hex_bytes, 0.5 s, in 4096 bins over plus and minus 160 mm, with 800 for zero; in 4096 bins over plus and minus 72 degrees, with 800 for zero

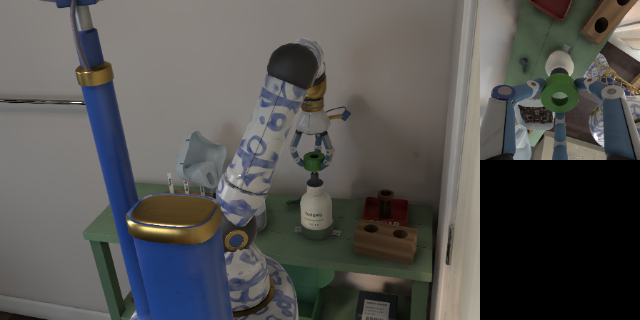R 136 664 1268, 0 100 0, -36 0 -93, 52, tips 0 -34 146, 29 16 146, -29 17 146. Base. Camera 900, -4 45 89, 100 10 0

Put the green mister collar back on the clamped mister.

8017F89FA800800800BD9800800800800800800800800800800800800
